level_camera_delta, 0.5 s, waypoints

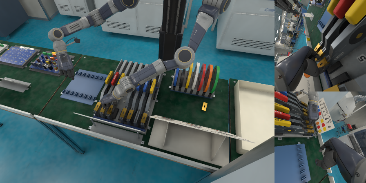R -440 704 654, -16 98 -8, 46 0 -89, 16, tips 15 25 124, 15 68 125, 6 43 74, -10 40 66, -21 39 59. L -218 832 488, -10 94 -33, 96 0 -29, 10, tips 16 -28 124, 17 -61 125, 7 -45 63, -10 -43 56, -22 -42 51. Base. Camera 1716, -5 80 59, 100 7 0

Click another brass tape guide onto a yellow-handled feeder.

R500500500500500500499t500500500i500499500m500500500r500500499l500500500 L507453502500500500507t500505500i499495500m500500503r500501502l500501502 B500500500
